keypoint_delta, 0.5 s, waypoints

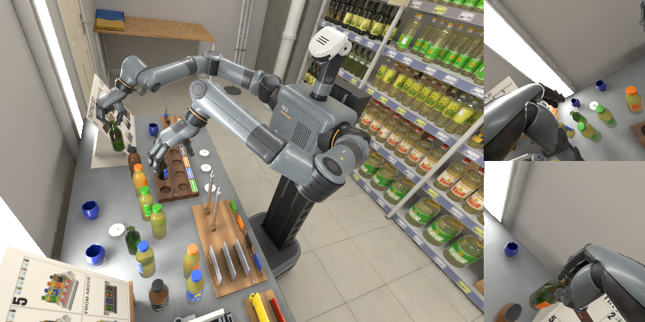R -400 540 765, -1 100 0, -86 0 -51, 12, tips 17 32 123, 25 62 124, 6 60 124, -13 42 57. L -128 476 539, 0 100 0, 84 0 55, 96, tips 17 13 122, 29 -106 123, 6 -107 125, -18 -107 121. Base. Camera 815, 11 64 76, 99 -17 0

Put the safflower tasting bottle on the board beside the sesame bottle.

R536453513493501487509501513t502524490i499488496m500487494r500500500 L501501500499500500499499500 B500500500
